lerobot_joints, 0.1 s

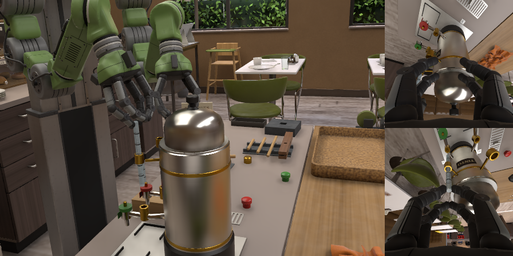R joints 2 -5 62 75 135 136 31, 586 -191 1108, 42 9 -90, -17 99 2, 6, tips 19 -10 146, 18 12 147, -18 6 145, -18 -5 145. L joints -25 9 32 93 131 140 27, 541 -36 1080, 35 -25 -91, 58 81 0, 40, tips 19 28 146, 18 -28 146, -18 -27 147, -18 28 147. Torso joints 806. Base. Camera 1249 -677 1331, -69 67 -29, 71 71 -5
{"right_j1.pos": 2.0, "right_j2.pos": -5.0, "right_j3.pos": 61.6, "right_j4.pos": 74.8, "right_j5.pos": 135.2, "right_j6.pos": 135.5, "right_j7.pos": 30.8, "right_grip.pos": 5, "right_thumb_x.pos": 19.0, "right_thumb_y.pos": -10.2, "right_thumb_z.pos": 146.3, "right_index_x.pos": 18.4, "right_index_y.pos": 11.6, "right_index_z.pos": 146.8, "right_middle_x.pos": -18.4, "right_middle_y.pos": 5.9, "right_middle_z.pos": 145.5, "right_ring_x.pos": -18.4, "right_ring_y.pos": -4.6, "right_ring_z.pos": 145.4, "left_j1.pos": -24.8, "left_j2.pos": 8.9, "left_j3.pos": 32.2, "left_j4.pos": 92.8, "left_j5.pos": 130.6, "left_j6.pos": 140.1, "left_j7.pos": 27.5, "left_grip.pos": 32, "left_thumb_x.pos": 18.6, "left_thumb_y.pos": 27.9, "left_thumb_z.pos": 146.3, "left_index_x.pos": 18.4, "left_index_y.pos": -28.0, "left_index_z.pos": 146.2, "left_middle_x.pos": -18.4, "left_middle_y.pos": -27.5, "left_middle_z.pos": 146.6, "left_ring_x.pos": -18.4, "left_ring_y.pos": 27.8, "left_ring_z.pos": 146.9, "t1.pos": 805.8, "forward.pos": 0.0, "left.pos": 0.0, "turn_left.pos": 0.0}

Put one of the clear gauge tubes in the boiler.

{"right_j1.pos": 1.9, "right_j2.pos": -5.8, "right_j3.pos": 56.8, "right_j4.pos": 77.3, "right_j5.pos": 138.9, "right_j6.pos": 130.0, "right_j7.pos": 34.2, "right_grip.pos": 0, "right_thumb_x.pos": 19.1, "right_thumb_y.pos": 3.6, "right_thumb_z.pos": 139.5, "right_index_x.pos": 17.4, "right_index_y.pos": -9.5, "right_index_z.pos": 136.8, "right_middle_x.pos": -18.4, "right_middle_y.pos": -10.7, "right_middle_z.pos": 136.6, "right_ring_x.pos": -18.4, "right_ring_y.pos": 12.3, "right_ring_z.pos": 136.0, "left_j1.pos": -24.8, "left_j2.pos": 8.9, "left_j3.pos": 32.2, "left_j4.pos": 92.8, "left_j5.pos": 130.6, "left_j6.pos": 140.1, "left_j7.pos": 27.5, "left_grip.pos": 31, "left_thumb_x.pos": 18.5, "left_thumb_y.pos": 28.5, "left_thumb_z.pos": 146.4, "left_index_x.pos": 18.4, "left_index_y.pos": -28.6, "left_index_z.pos": 146.5, "left_middle_x.pos": -18.4, "left_middle_y.pos": -27.8, "left_middle_z.pos": 146.7, "left_ring_x.pos": -18.4, "left_ring_y.pos": 27.7, "left_ring_z.pos": 147.0, "t1.pos": 805.8, "forward.pos": 0.0, "left.pos": 0.0, "turn_left.pos": 0.0}
